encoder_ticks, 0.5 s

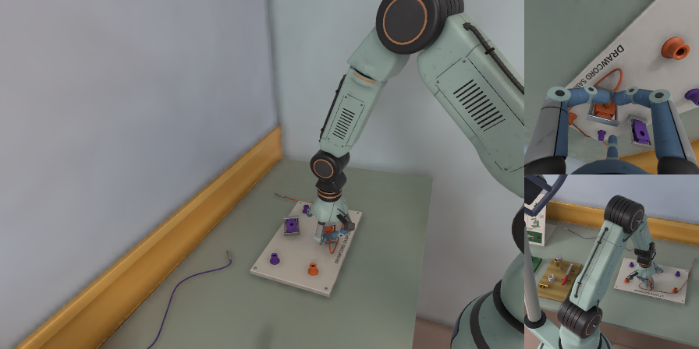R joints -5 30 120 -14 19 -26, 424 18 852, 8 -6 -99, 72 69 2, 66, tips 0 -11 131, 7 8 131, -87 53 134. Torso joints 283. Base. Camera -76 570 1460, 72 -51 -47, -62 -78 -10
1997,2386,3408,1890,2268,1751,66,0,-11,131,7,8,131,-87,53,134,283,0,0,2048

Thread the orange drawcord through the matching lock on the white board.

2010,2395,3387,1905,2280,1723,65,0,-11,131,6,6,131,-87,53,134,283,0,0,2048
